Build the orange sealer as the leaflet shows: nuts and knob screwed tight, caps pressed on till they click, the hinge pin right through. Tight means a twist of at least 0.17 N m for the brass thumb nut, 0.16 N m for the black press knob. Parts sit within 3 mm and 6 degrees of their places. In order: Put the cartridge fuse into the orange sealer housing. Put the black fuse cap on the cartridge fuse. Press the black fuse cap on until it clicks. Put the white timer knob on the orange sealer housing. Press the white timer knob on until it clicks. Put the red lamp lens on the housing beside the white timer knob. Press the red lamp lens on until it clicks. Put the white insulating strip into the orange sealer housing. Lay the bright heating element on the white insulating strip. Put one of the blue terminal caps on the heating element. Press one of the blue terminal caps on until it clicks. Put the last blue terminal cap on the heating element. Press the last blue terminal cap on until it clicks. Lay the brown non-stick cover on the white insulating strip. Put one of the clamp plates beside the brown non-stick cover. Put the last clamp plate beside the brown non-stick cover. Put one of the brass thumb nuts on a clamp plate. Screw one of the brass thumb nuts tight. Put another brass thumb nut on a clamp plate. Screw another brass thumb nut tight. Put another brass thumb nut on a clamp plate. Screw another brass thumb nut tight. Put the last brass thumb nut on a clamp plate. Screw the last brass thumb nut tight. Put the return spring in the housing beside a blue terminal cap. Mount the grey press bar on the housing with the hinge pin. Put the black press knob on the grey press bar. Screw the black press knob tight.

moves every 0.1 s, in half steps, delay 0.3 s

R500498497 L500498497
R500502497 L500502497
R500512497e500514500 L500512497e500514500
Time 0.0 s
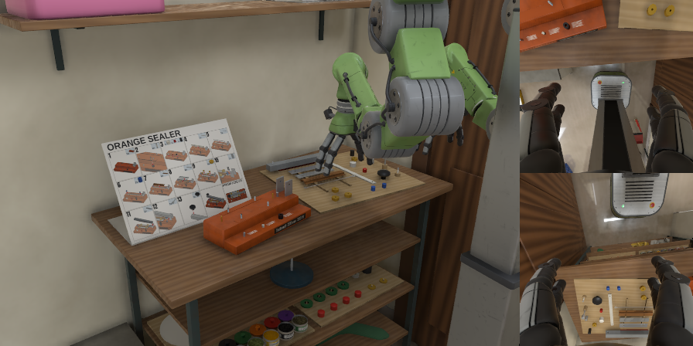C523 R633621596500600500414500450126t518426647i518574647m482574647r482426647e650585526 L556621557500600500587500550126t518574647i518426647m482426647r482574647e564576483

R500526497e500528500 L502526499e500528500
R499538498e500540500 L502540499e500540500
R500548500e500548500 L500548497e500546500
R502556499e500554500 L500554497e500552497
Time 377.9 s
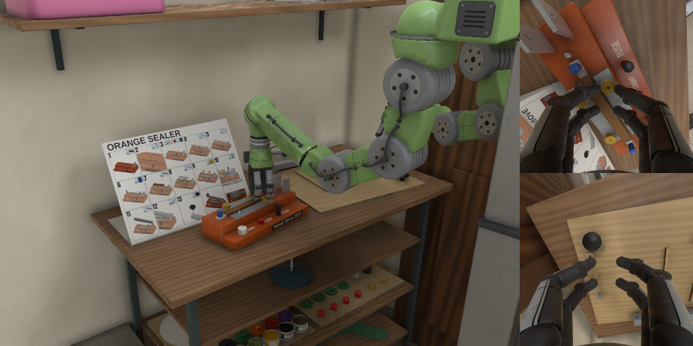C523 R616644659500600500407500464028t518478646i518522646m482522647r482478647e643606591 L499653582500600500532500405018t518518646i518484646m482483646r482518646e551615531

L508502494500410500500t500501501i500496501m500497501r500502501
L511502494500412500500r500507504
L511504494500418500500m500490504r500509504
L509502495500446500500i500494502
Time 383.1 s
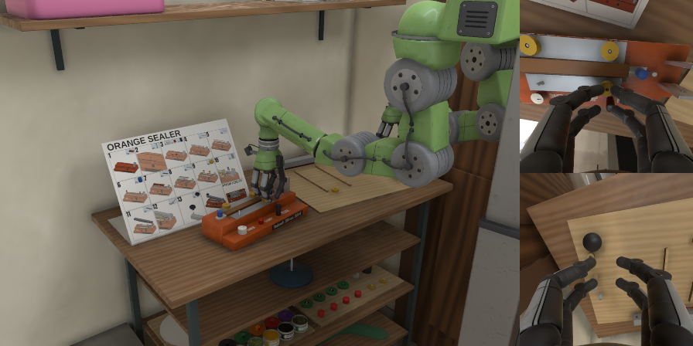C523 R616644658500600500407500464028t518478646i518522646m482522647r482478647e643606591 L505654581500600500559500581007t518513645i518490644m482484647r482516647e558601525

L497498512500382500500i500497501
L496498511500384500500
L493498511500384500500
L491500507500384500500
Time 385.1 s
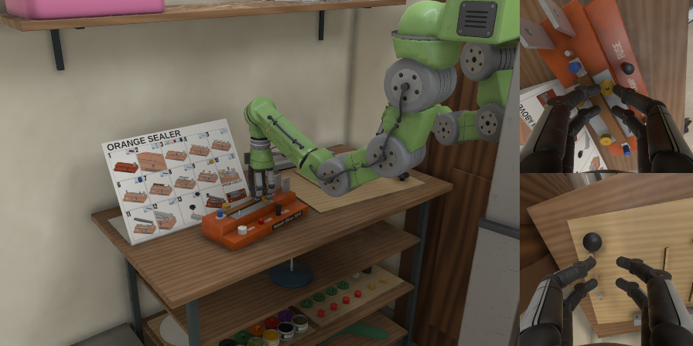C523 R616644659500600500407500464028t518478646i518522646m482522647r482478647e643606591 L499654582500600500541500409016t518516647i518484646m482484647r482516647e550617531

L515502493500392500500
L509502495500430500500
L503500498
L502500499500496500500
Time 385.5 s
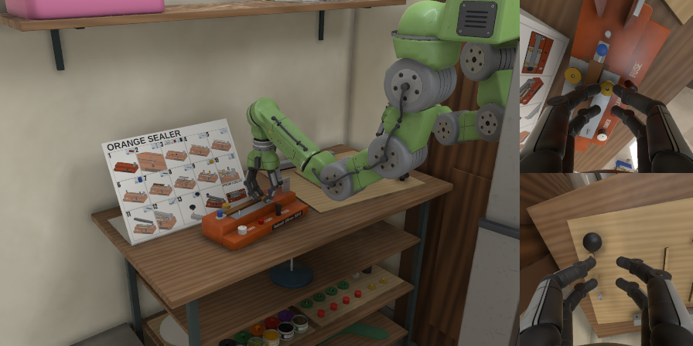C523 R616644659500600500407500464028t518478646i518522646m482522647r482478647e643606591 L501654580500600500595500469016t518516647i518484646m482484647r482516647e552619529

hold
hold
L500504497500512500500t500498500i500502500m500502500r500498500
L498512497500530500500t500495498i500507498m500508497r500493498
L493510501500566500500t500499500i500501500m500502500r500498500
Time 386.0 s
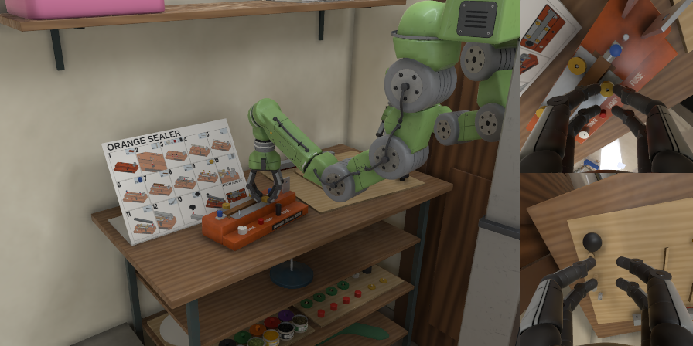C523 R616644659500600500407500464028t518478646i518522646m482522647r482478647e643606591 L502655579500600500599500489016t518516647i518484646m482484647r482516647e553620529

L488506502500602500500t500496498i500505498m500505498r500495498
L488506504500620500500t500495498i500507497m500505498r500495498
L488506507500624500500
L492504509498624501500
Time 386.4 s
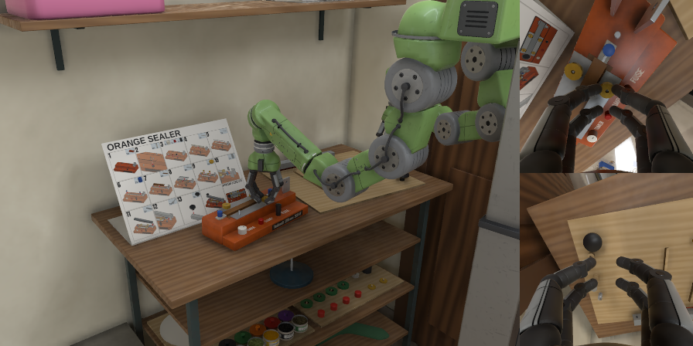C523 R617644659500600500407500464028t518478646i518522646m482522647r482478647e643606591 L501656580500600500594500467012t519514646i518486646m482489645r482512646e552620529

L493506511498624501500
L496506511500624500500t499495499i500506498m500502499r500498499
L500506510500626500500i500507498m500503499r500497499
L503506510501626502500t499494498i500509497m500504498r500496498
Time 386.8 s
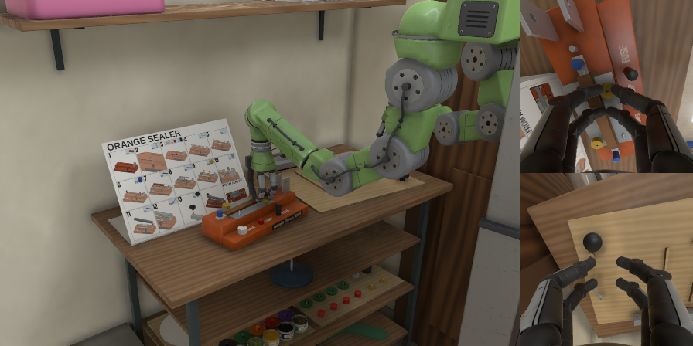C523 R617644659500600500407500464028t518478646i518522646m482522647r482478647e643606591 L499655582500600500536500407009t519513645i518488645m482493644r482508644e551616530

L505506509501624502500t499493498i500510497m500505498r500495498
L506506508501624502500t499492497i500512496m500506497r500494497
L508506507501624502500t499491497i500513495m500507497r500493497
L511508504501626502500t499493497i500512495m500506497r500494497
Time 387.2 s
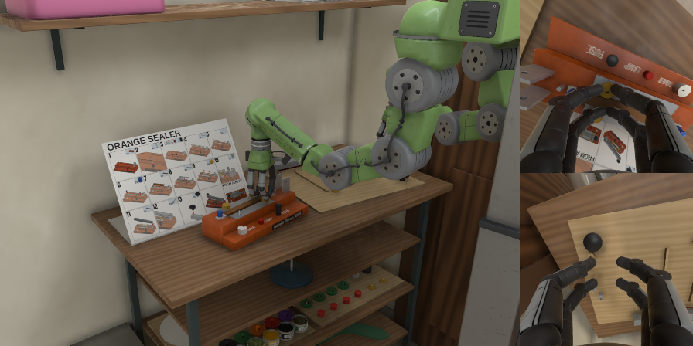C523 R617644659500600500407500464028t518478646i518522646m482522647r482478647e643606591 L500655585501600500450500413009t519513645i518488645m482493643r482507644e551613531

L514508502501626502500t499494498i500510497m500504499r500496499
L514508499501626502500t499496499i500508498m500501500r500499500
L512508496500624500500t500497499i500507498m500500501
L512508493500626500500t500498499i500506498m500499500r500501500
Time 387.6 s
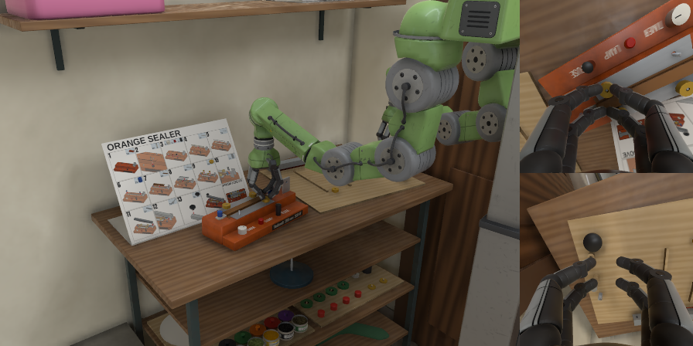C523 R617644658500600500407500464028t518478646i518522646m482522647r482478647e643606591 L502655586500600500401500483009t519511645i518487645m482494643r482506643e552610531

L511508488502626499500t499500500i500504499m500498501r500502501
L510508487502626499500t499501500i500503500m500497501r500504501
L506506485502626499500m500497501
L505506483502624499500
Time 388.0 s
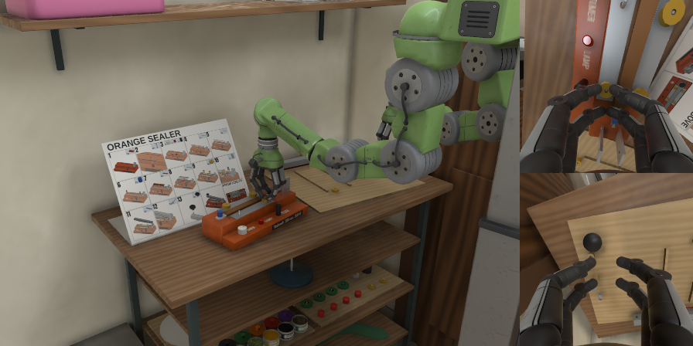C523 R617644658500600500407500464028t518478646i518522646m482522647r482478647e643606591 L505655585500600499425500566009t519511645i518486645m482493644r482507644e555608530

L499508483502624499500t500499500i500506499m500501499r500498499
L496508482499624498500t500496499i500510497m500506498r500494498
L493508485499626498500t500495498i500512496m500508497r500492497
L490508487499626498500
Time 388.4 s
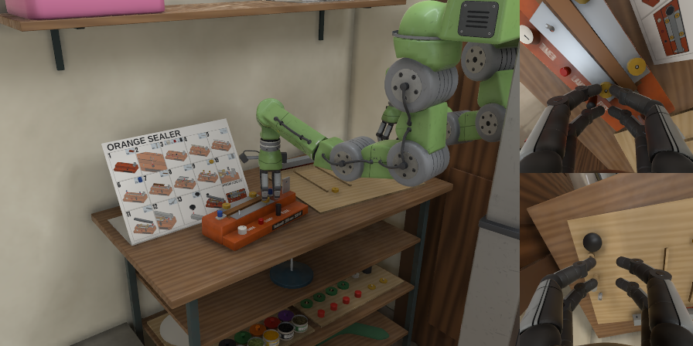C523 R616644658500600500407500464028t518478646i518522646m482522647r482478647e643606591 L506655583499600500504500600009t518511645i518486645m482490645r482511645e557605527

L488508489499616498500t500496499i500509497m500503499r500497499
L494508492499576498500t501497499i500507498m500501500r500499500
Lt501498499i500506498m500499500r500501500
L502508496499506498500t500498500i500504499m500498501r500502501
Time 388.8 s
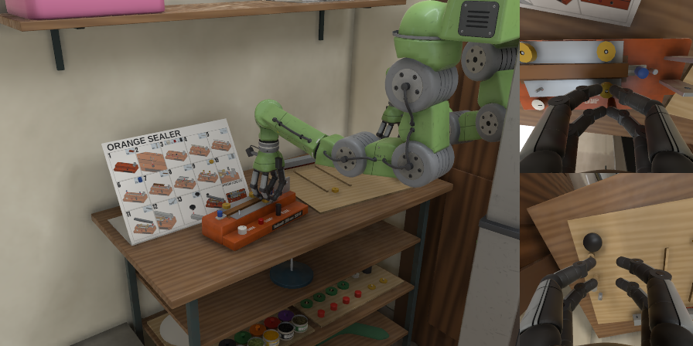C523 R617644659500600500407500464028t518478646i518522646m482522647r482478647e643606591 L504655580499600500580500560009t518511645i518487645m482494644r482507644e558601525

Lt500499500i500503500m500497501r500502501
Lt500498500i500504499m500499500r500501500
L503506498500492500500r500499500
L507498499499454498500t500499500i500503499m500499500r500501500
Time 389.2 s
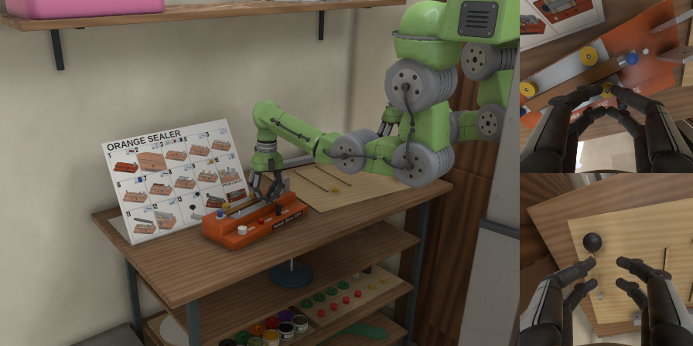C523 R616644659500600500407500464028t518478646i518522646m482522647r482478647e643606591 L503655580500600500595500531009t518512645i518487645m482492644r482508644e557600525

L511490501499412498500t500502500i500499500m500495501r500504501
L512490506499388498500t500504501i500497501m500493502r500507502
L512494508500382500500
L509498511500382500500
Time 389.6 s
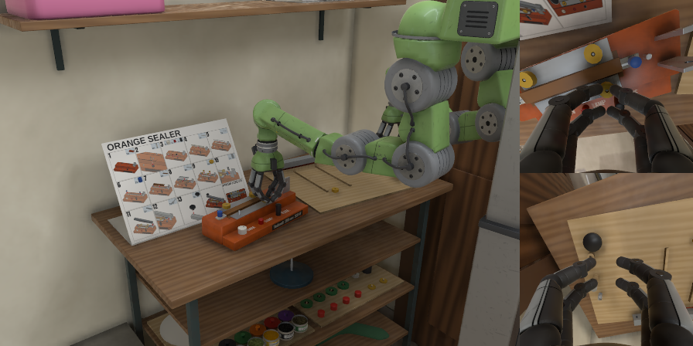C523 R616644659500600500407500464028t518478646i518522646m482522647r482478647e643606591 L504655580500600500587500550009t518512646i518487646m482491644r482509645e557600525

L504498512500384500500m500498501
L500498513500384500500
L497500512500384500500
L496500511500384500500
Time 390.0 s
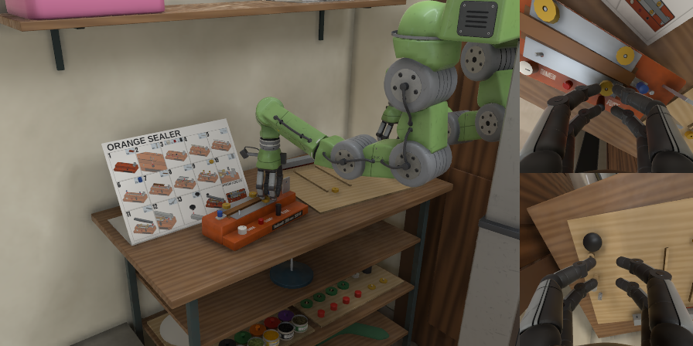C523 R616644659500600500407500464028t518478646i518522646m482522647r482478647e643606591 L506654582500600500521500598015t518515646i518485646m482485646r482515646e558604526

L495498509500384500500
L492498509500384500500
L489498506500384500500
L487498503500384500500
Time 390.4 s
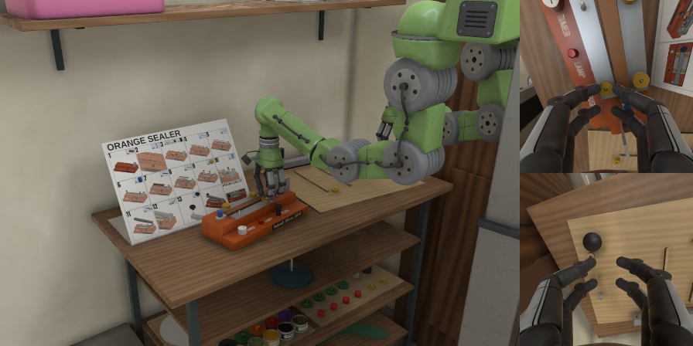C523 R616644659500600500407500464028t518478646i518522646m482522647r482478647e643606591 L505654585500600500441500581015t518515647i518484646m482484647r482515646e556607528

L487500500500384500500
L488500497500384500500
L488500494500382500500
L488498492500384500500
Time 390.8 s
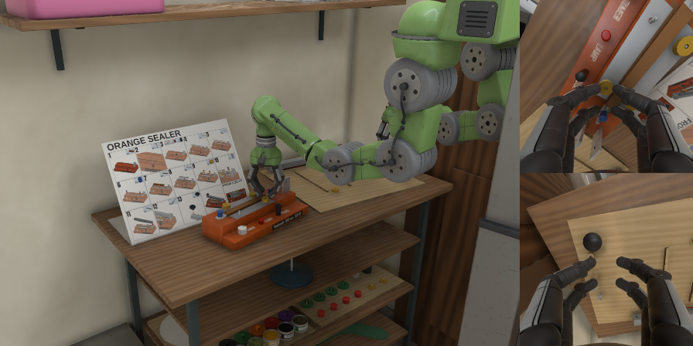C523 R616644659500600500407500464028t518478646i518522646m482522647r482478647e643606591 L503654586500600500401500511015t518515647i518484646m482484647r482515646e553610531

L488498489500384500500
L492498486500384500500
L493498485500384500500
L498500484500384500500
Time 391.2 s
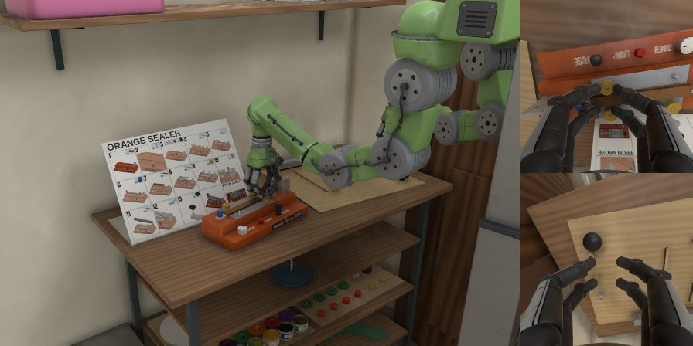C523 R616644659500600500407500464028t518478646i518522646m482522647r482478647e643606591 L500654586500600500426500433015t518515647i518484646m482484647r482515646e551613532

L500500484500384500500
L503500485500384500500
L506498485500384500500
L510498487500384500500
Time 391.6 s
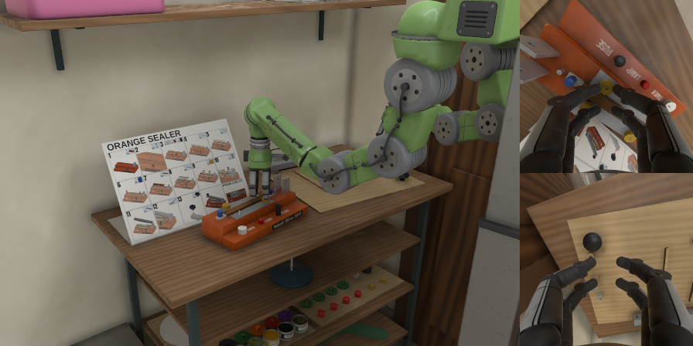C523 R616644659500600500407500464028t518478646i518522646m482522647r482478647e643606591 L499654583500600500500500400015t518515647i518484646m482484647r482515646e550616531

L511498488500384500500
L513502490500384500500
L512504493500392500500
L509502495500430500500
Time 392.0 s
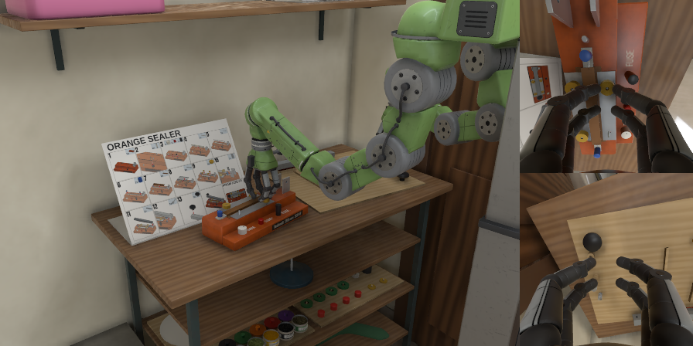C523 R616644659500600500407500464028t518478646i518522646m482522647r482478647e643606591 L500654580500600500574500433015t518515647i518484646m482484647r482515646e551619530

hold
hold
hold
L502506499500512500500t500498499i500503499m500504499r500497499
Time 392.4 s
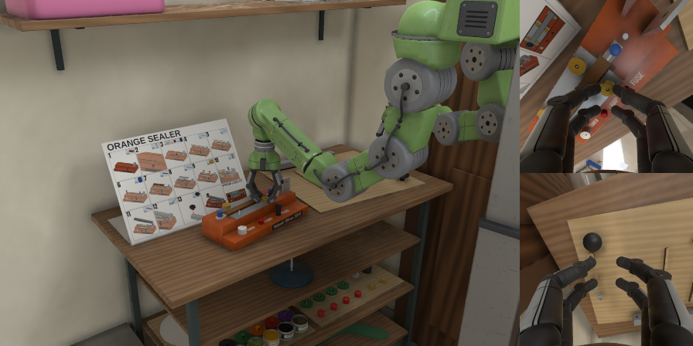C523 R616644659500600500407500464028t518478646i518522646m482522647r482478647e643606591 L502655579500600500599500489015t518515647i518484646m482484647r482515646e553620529

L499512498500530500500t500492497i500511496m500512496r500489496
L493510501500566500500t500497499i500504499m500505498r500496499
L488506502500600500500t500496499i500507498m500506498r500495498
L488506504499620498500
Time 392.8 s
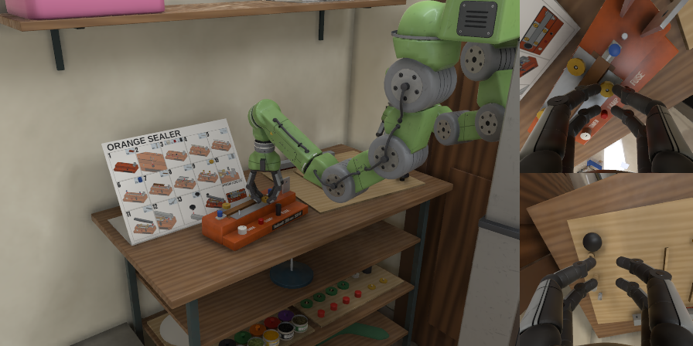C523 R616644659500600500407500464028t518478646i518522646m482522647r482478647e643606591 L502656579500600500599500483013t518514646i518485646m482486646r482514646e553620528

L489506509500624500500t500496499r500498499
L492506509500624500500
L495506509498624501500t500495499i500506498r500498500
L497508510500626503500t500495498i500507497m500502499r500497499
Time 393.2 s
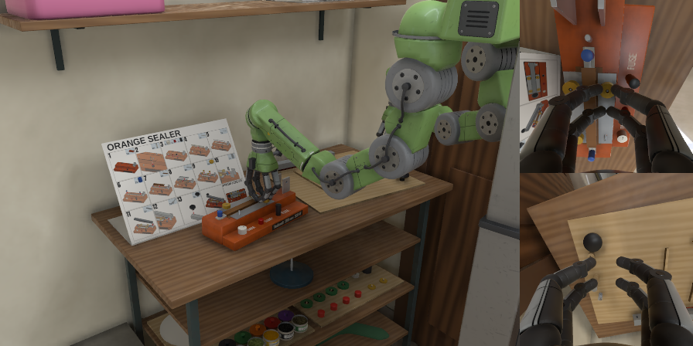C523 R617644659500600500407500464028t518478646i518522646m482522647r482478647e643606591 L500656581501600500564500423010t519513646i518487645m482493644r482508644e552619529

L500508510500626503500t499494498i500509497m500504499r500496499
L503508510500624500500t499493498i500510497m500505498r500495498
L505508509500624500500t499494498i500509497m500504498r500496498
L508508507501624502500i500507498m500502499r500498499
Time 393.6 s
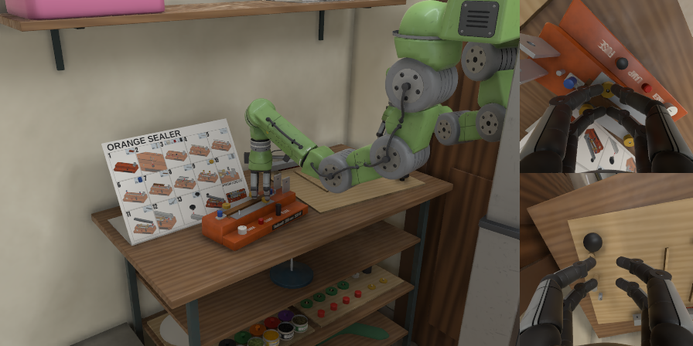C523 R617644659500600500407500464028t518478646i518522646m482522647r482478647e643606591 L499656584500600500481500402009t519513645i518488645m482493644r482507644e551615531

L509508505501626502500t499496499i500505498m500499500r500501500
L511508504501626502500t499498500i500504499m500498501r500502501
L513508500501626502500t499499500i500503499m500497501r500502501
L513508497501624502500r500502501
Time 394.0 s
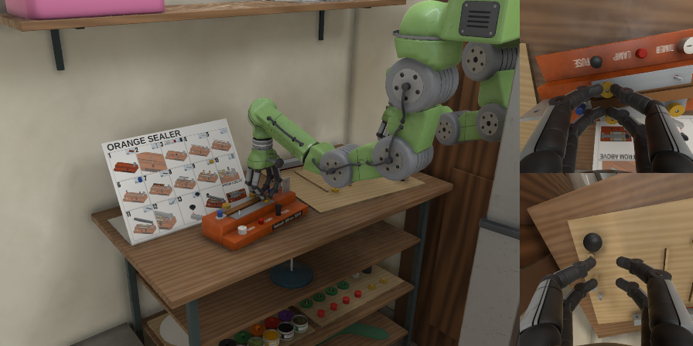C523 R617644658500600500407500464028t518478646i518522646m482522647r482478647e643606591 L501656586501600500412500452009t519512645i518488645m482494644r482507644e551612532

L513508494500626500500t500501500i500503500m500497501r500503501
L514508492502626499500i500502500
L511508488502624499500i500504500
L509508485502624499500t500498500i500507499m500503499r500497499
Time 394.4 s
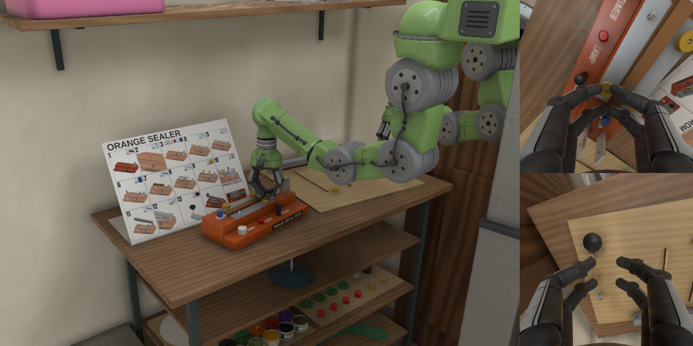C523 R616644658500600500407500464028t518478646i518522646m482522647r482478647e643606591 L504656586500600500407500538009t519511645i518486645m482491645r482509645e554609531

L505508483502626499500t500496499i500511497m500508497r500492497
L502508483502626499500t500495498i500512496
L499508483500626500500t500497499i500510497m500504498r500496498
L495508484500626500500t500498499i500508498m500500499r500500501
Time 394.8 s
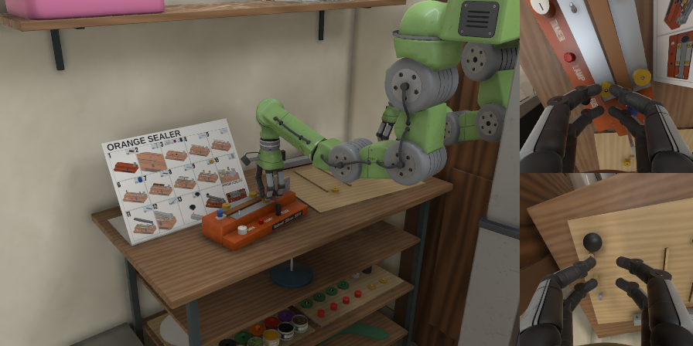C523 R617644659500600500407500464028t518478646i518522646m482522647r482478647e643606591 L506656584500600500471500596009t519511645i518486645m482491645r482510645e556607528

L492508486499624498500t500499500i500506499m500498501r500502501
L490508487499624498500t500501500i500504499m500497501r500503501
L488508489500618497500t500501501i500503500m500497502r500503501
L492508493500576497500i500502500m500497501r500503501
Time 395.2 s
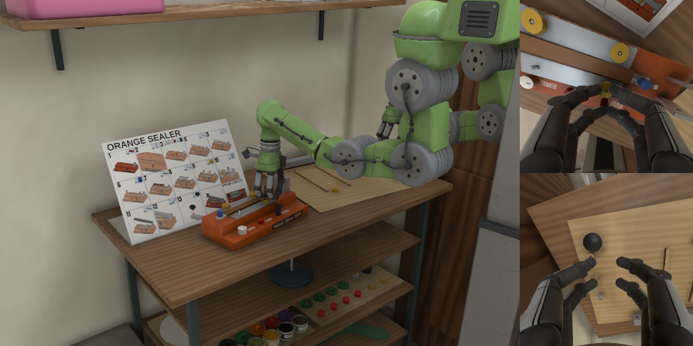C523 R617644658500600500407500464028t518478646i518522646m482522647r482478647e643606591 L505656581499600500556501583009t519511645i518486645m482493644r482507644e558604525

L498508497499530498500t500499500i500503500m500499500r500501500
Li500503500m500501500r500499500
Lt500499500i500502500m500501500r500500499
L503506498499492498500t500500501m500499500r500501500
